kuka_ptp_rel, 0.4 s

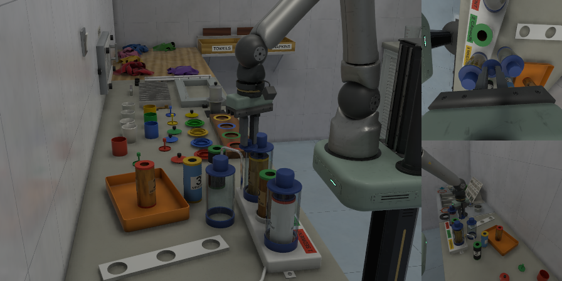R joints -31 7 -9 123 2 51 -92, 395 150 231, 0 0 -100, 92 39 0, 16. Torso joints 581. Base. Camera 635 1209 660, -12 -92 -37, -99 13 0

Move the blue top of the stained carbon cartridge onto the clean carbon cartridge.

PTP_REL {A1 8.07, A2 2.90, A3 -7.63, A4 -1.53, A5 1.95, A6 -1.10, A7 -7.13}
GRIP(8.2)
